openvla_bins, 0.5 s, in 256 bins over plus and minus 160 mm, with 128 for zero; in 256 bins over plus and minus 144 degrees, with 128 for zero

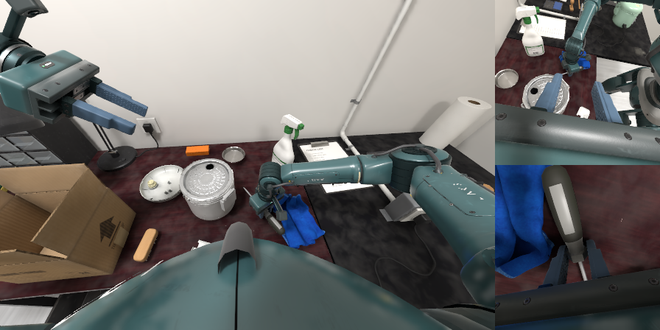R 63 171 600, 0 68 73, -82 42 -39, 28. L -198 -83 286, 81 36 46, 5 74 -67, 46. Base. Head -2 47. Camera 579, 0 -68 -74

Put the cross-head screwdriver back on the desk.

128 133 134 128 128 128 1 128 128 128 128 128 128 106 128 128 128 128 128
